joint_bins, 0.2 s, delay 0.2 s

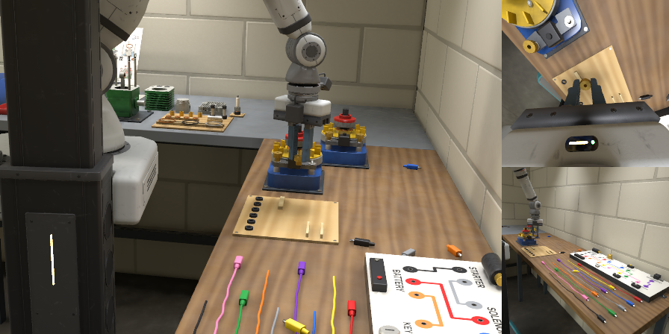R joints 78 27 122 -1 30 -45, 152 -427 106, -1 0 -100, -53 -85 0, 20. Torso joints 548. Base. Camera -1195 -299 473, 96 -2 -28, -1 -100 4

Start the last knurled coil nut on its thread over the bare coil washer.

116 135 113 127 136 113 0 128 128 128 128
